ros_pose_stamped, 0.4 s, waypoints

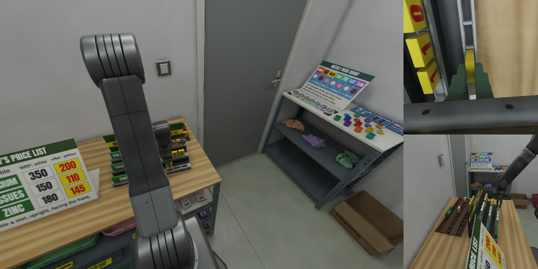R 453 -92 76, 0 0 -100, -99 13 0, 11. Base. Camera -92 -35 733, 68 -31 -66, -41 -91 0
pose: {position: {x: 0.4534, y: -0.0924, z: 0.0757}, orientation: {x: 0.660, y: -0.751, z: 0.002, w: 0.001}}
gripper: {position: 0.0107}
base: {forward: 0.0000, left: 0.0000, turn_left: 0.000}

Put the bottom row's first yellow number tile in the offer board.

pose: {position: {x: 0.4534, y: -0.0921, z: 0.0604}, orientation: {x: 0.660, y: -0.751, z: 0.001, w: 0.000}}
gripper: {position: 0.0000}
